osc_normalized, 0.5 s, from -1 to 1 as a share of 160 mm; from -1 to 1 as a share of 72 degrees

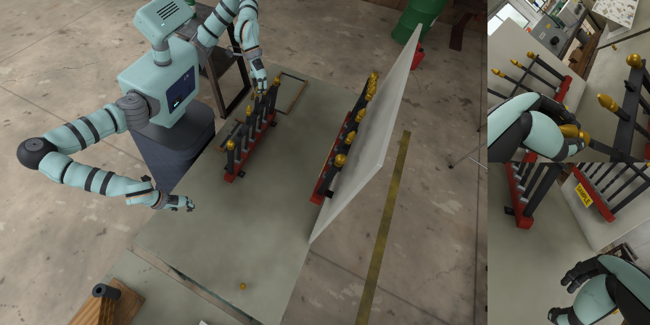R 351 -392 142, 0 1 -100, 82 57 1, 32, tips 13 17 104, 20 62 105, 5 61 105. L 399 88 351, 7 1 -100, -86 50 -5, 8, tips 13 -27 104, 21 -49 105, 5 -49 105. Base. Camera 694 -620 1015, -23 49 -84, 88 48 4

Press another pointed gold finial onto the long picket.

[0.000, 0.001, 0.000, 0.000, 0.000, 0.000, 0.22, 0.000, 0.000, 0.000, 0.000, 0.000, 0.000, 0.000, 0.000, 0.000, -0.005, 0.007, -0.052, 0.000, -0.019, -0.001, 1.00, -0.006, 0.005, 0.000, 0.000, 0.000, 0.000, 0.000, 0.000, 0.000, 0.000, 0.000, 0.000]
